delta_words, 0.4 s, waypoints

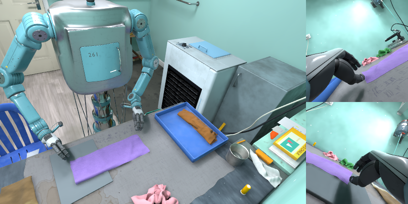R -346 762 476, 65 63 -41, 36 -74 -57, 25, tips 15 27 124, 21 67 125, 4 67 125. L -19 766 679, 8 63 -77, -35 74 57, 26, tips 15 -26 124, 21 -67 126, 4 -67 125. Base. Camera 814, 6 64 77, 100 -9 0

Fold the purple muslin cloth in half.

R left 2 up 5 away 3 tipaway 0 open 1t500500500i500500500m500500500 L left 1 up 5 away 2 open 1t500500500i500500500m501499500 B500500500
